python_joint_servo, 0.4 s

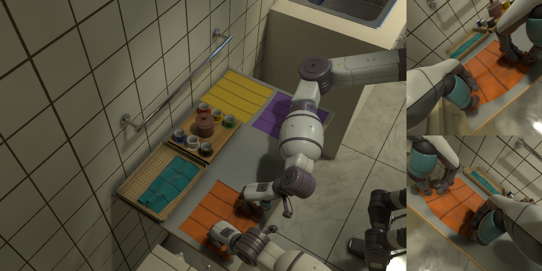R joints 98 -3 -98 94 -145 93 -78, 602 306 20, 1 0 -100, 100 -4 1, 9, tips 22 46 151, 30 75 154, 6 75 153. L joints 35 69 -17 104 72 -51 -6, 653 471 19, 0 0 -100, -91 41 0, 12, tips 22 -43 152, 30 -72 153, 6 -77 153. Torso joints 444. Base. Camera 508 987 1278, 24 -58 -78, -94 -35 -2
right.servo_j([1.718, -0.058, -1.709, 1.636, -2.539, 1.619, -1.361])
right.gripper.move(0.009)
right.move_thumb(0.022, 0.046, 0.151)
right.move_index(0.030, 0.075, 0.154)
right.move_middle(0.006, 0.075, 0.153)
left.servo_j([0.610, 1.200, -0.291, 1.822, 1.248, -0.896, -0.108])
left.gripper.move(0.012)
left.move_thumb(0.022, -0.043, 0.152)
left.move_index(0.030, -0.072, 0.153)
left.move_middle(0.006, -0.077, 0.153)
torso.move(0.444)
base.move(0.000, 0.000, 0.000)

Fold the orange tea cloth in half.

right.servo_j([1.717, -0.059, -1.709, 1.626, -2.533, 1.610, -1.369])
right.gripper.move(0.003)
right.move_thumb(0.022, 0.049, 0.151)
right.move_index(0.029, 0.071, 0.153)
right.move_middle(0.006, 0.074, 0.153)
left.servo_j([0.619, 1.188, -0.297, 1.813, 1.244, -0.896, -0.114])
left.gripper.move(0.000)
left.move_thumb(0.023, -0.049, 0.151)
left.move_index(0.030, -0.068, 0.152)
left.move_middle(0.006, -0.075, 0.153)
